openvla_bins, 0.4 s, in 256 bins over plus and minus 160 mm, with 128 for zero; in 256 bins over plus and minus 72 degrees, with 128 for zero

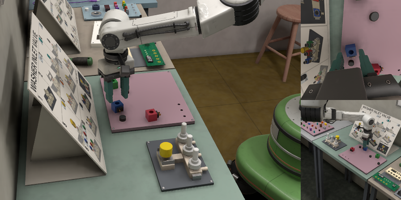R -100 -14 1276, -2 84 55, 86 -26 43, 40. Base. Camera 744, 2 -84 -55

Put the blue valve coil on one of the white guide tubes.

128 145 139 128 128 128 0 128 128 128
